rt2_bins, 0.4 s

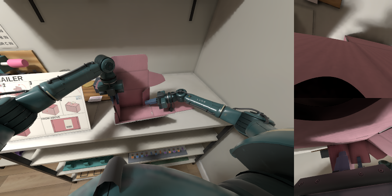R 540 -141 861, 31 89 -33, -94 33 -1, 0. L 525 38 925, -1 0 -100, -7 -100 0, 9. Base. Head -15 41. Camera 110 -22 1290, 72 -20 -66, -27 -96 0

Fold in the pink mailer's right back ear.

0 109 74 135 124 129 149 255 128 128 128 128 128 128 254 128 128 128 128 128
